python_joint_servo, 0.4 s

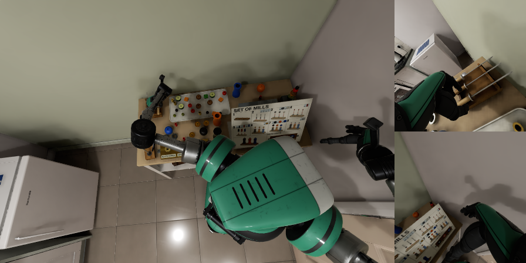R joints 23 133 38 129 130 -65 99, 328 -108 439, 16 52 -84, 87 -47 -13, 96, tips 15 -12 123, 21 106 124, 4 106 125, -13 107 122, -28 104 102. L joints 59 122 -82 99 70 -78 120, 141 727 84, 3 1 -100, 67 -74 1, 21, tips 16 -22 124, 15 -72 125, 6 -43 74, -10 -40 66, -21 -39 60. Torso joints 274. Base. Camera -104 110 1070, 24 28 -93, 59 -80 -9
right.servo_j([0.409, 2.328, 0.664, 2.254, 2.277, -1.136, 1.725])
right.gripper.move(0.096)
right.move_thumb(0.015, -0.012, 0.123)
right.move_index(0.021, 0.106, 0.124)
right.move_middle(0.004, 0.106, 0.125)
right.move_ring(-0.013, 0.107, 0.122)
right.move_little(-0.028, 0.104, 0.102)
left.servo_j([1.038, 2.129, -1.435, 1.734, 1.218, -1.363, 2.093])
left.gripper.move(0.021)
left.move_thumb(0.016, -0.022, 0.124)
left.move_index(0.015, -0.072, 0.125)
left.move_middle(0.006, -0.043, 0.074)
left.move_ring(-0.010, -0.040, 0.066)
left.move_little(-0.021, -0.039, 0.060)
torso.move(0.274)
base.move(0.000, 0.000, 0.000)

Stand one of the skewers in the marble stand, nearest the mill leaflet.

left.servo_j([1.036, 2.126, -1.442, 1.736, 1.213, -1.356, 2.102])
left.move_thumb(0.015, -0.022, 0.124)
left.move_little(-0.021, -0.039, 0.059)
